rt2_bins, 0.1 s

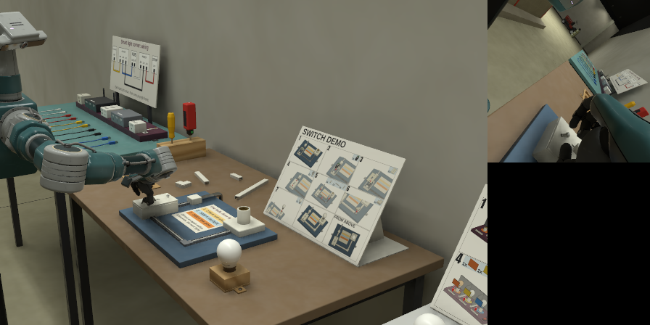R 352 -228 59, 17 30 -94, -19 94 27, 13, tips 17 27 107, 17 67 107, 6 44 74, -10 40 66, -21 39 60. Base. Camera -221 -1760 688, 49 81 -31, 85 -52 -1

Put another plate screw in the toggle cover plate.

0 131 130 128 117 141 138 228 128 128 128 128 128 128 128 128 128 128 128 128 128 128 128 128 128 128
